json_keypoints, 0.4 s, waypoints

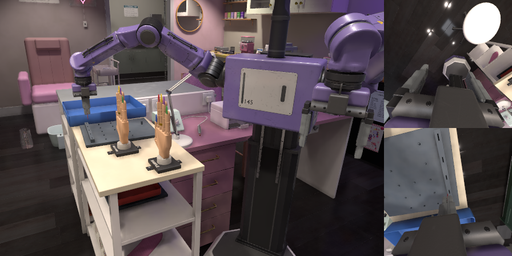R 319 -731 103, 0 0 -100, 83 -56 0, 1. L 504 247 244, 0 0 -100, 0 -100 0, 94. Base. Camera 1115 268 475, -81 -47 -35, -51 86 2
{"right": {"points": [320.0, -731.3, 223.3, 310.9, -725.6, 103.3, 328.0, -737.1, 103.3]}, "left": {"points": [504.4, 247.2, 364.4, 504.5, 190.4, 244.3, 504.4, 304.4, 244.5]}, "base": [0.0, 0.0, 0.000]}

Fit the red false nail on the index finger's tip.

{"right": {"points": [342.8, -597.0, 341.1, 333.5, -591.2, 221.2, 350.4, -601.8, 221.0]}, "left": {"points": [504.3, 247.9, 364.4, 504.4, 190.9, 244.4, 504.4, 304.9, 244.4]}}
